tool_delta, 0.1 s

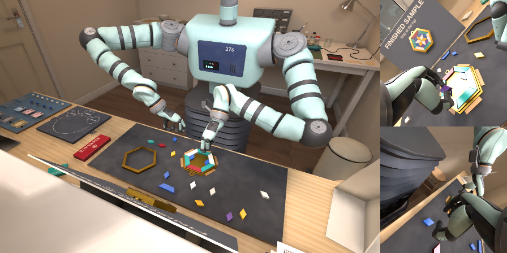R -56 488 629, 3 100 -1, 95 -3 -31, 15, tips 14 20 90, 14 58 92, 5 37 62. L 66 489 530, -2 100 -3, 45 3 89, 6, tips 16 -26 90, 16 -51 91, 5 -38 52. Base. Camera 543, 1 59 81, 100 -1 0

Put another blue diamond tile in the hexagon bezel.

R502498501500500498501t500500501i500501500m500500500 L503499501500500496494t500494498i501505497m500500500 B500500500
